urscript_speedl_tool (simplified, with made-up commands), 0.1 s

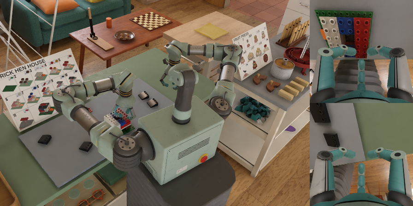R 150 1015 1331, 0 100 -1, 100 0 2, 32, tips 0 -24 132, 21 12 133, -21 12 132. L -89 1032 1090, -1 100 3, 29 -3 96, 28, tips 0 23 133, 20 -11 133, -18 -10 133. Base. Camera 1965, 4 65 76, 100 -6 0

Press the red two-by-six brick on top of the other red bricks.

right: speedl(in_tool([0.000, 0.000, 0.000, 0.00, 0.00, 0.00]), a=5)
right: rq_move(197)
right: set_thumb([0.000, 0.000, 0.000])
right: set_index([0.000, 0.000, 0.000])
right: set_middle([0.000, 0.000, 0.000])
left: speedl(in_tool([0.017, 0.010, -0.002, 0.00, 0.00, 0.00]), a=5)
left: rq_move(205)
left: set_thumb([0.000, 0.000, 0.000])
left: set_index([0.000, 0.000, 0.000])
left: set_middle([0.000, 0.000, 0.000])
set_base([0.000, 0.000, 0.00])
